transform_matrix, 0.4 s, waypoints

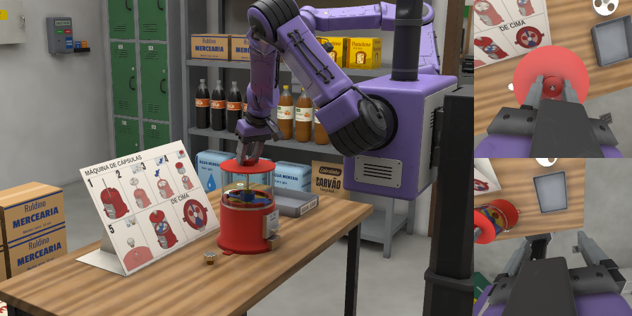R 463 -311 1183, 0 0 -100, 0 -100 0, 94. L 477 15 1016, 34 -18 -92, -47 -88 0, 39. Base. Camera -351 1366 1420, 52 -82 -25, -84 -54 0
right matrix: 1.000 0.000 0.000 0.463 0.000 -1.000 0.000 -0.311 0.000 0.000 -1.000 1.183; gripper: 0.094
left matrix: 0.816 -0.467 0.342 0.477 -0.430 -0.884 -0.181 0.015 0.387 0.000 -0.922 1.016; gripper: 0.039
base: 0.000 0.000 0.000

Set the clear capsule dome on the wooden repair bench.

right matrix: 1.000 0.000 0.000 0.463 0.000 -1.000 0.000 -0.312 0.000 0.000 -1.000 1.182
left matrix: 0.816 -0.466 0.342 0.477 -0.429 -0.885 -0.182 0.015 0.387 0.001 -0.922 1.022; gripper: 0.000
base: 0.001 0.000 0.001
